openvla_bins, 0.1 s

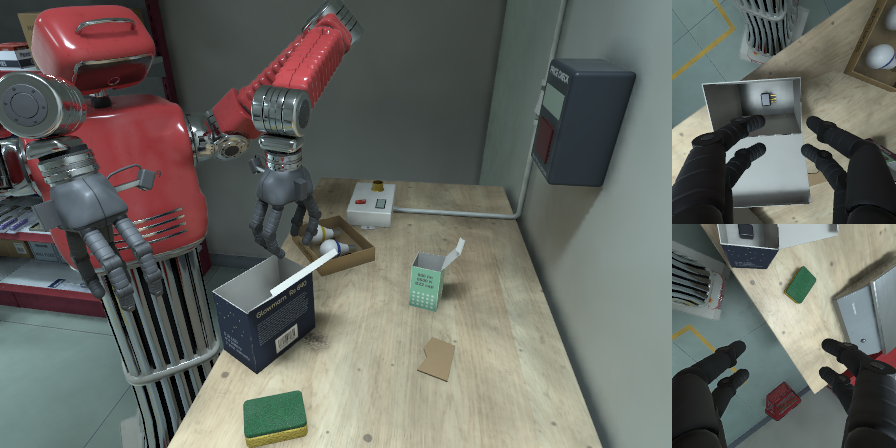R -276 83 550, 25 92 29, 72 2 -69, 84, tips 18 -50 147, 18 50 147, -18 50 147, -18 -51 146. L -88 30 762, -3 85 53, 71 -36 61, 45, tips 18 32 147, 18 -29 147, -18 -29 147, -18 29 147. Camera 606, -2 -87 -48

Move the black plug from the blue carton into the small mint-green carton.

128 128 128 128 128 128 171 128 128 128 128 128 128 128 128 128 128 128 128 120 138 130 128 128 128 80 128 130 129 128 123 129 128 123 129 128 133 129
